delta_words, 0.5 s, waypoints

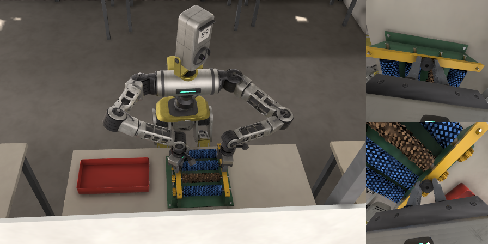R 25 1430 969, 0 100 0, -54 0 -84, 27. L 244 1431 983, 0 100 0, -1 0 -100, 29. Base. Camera 2346, 2 75 66, 100 -3 0

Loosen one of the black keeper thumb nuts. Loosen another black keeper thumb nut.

R left 2 up 2 away 2 cw 3 open 12 L right 1 up 3 away 1 cw 3 open 10 B500500500
